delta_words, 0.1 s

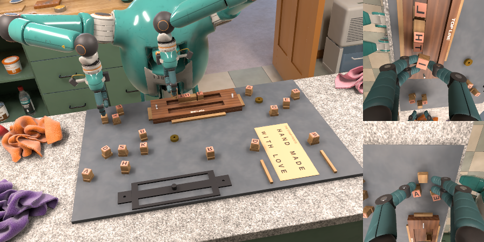R -332 674 1016, 0 100 0, -19 0 98, 30, tips 0 -24 145, 12 23 146, -12 23 147. L -87 654 1066, 2 99 -13, 18 -13 -97, 14, tips 0 15 145, 12 -17 147, -12 -14 146. Base. Camera 1605, -5 60 80, 100 9 0

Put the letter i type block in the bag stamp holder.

R right 0 open 1t500501500i500500500m500500500 L left 6 down 15 away 11 cw 2 close 14t500495498i500509497m500500500 B500500500
